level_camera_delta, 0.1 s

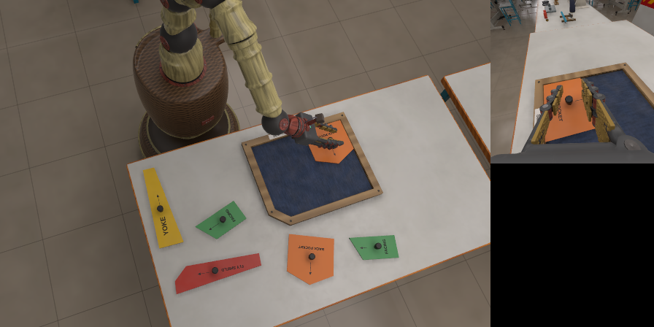R 372 1266 600, 79 60 12, 14 0 -99, 42. Base. Camera 1346, 5 93 36, 100 -6 0

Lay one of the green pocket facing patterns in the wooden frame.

R511483462501505499500 B500500500
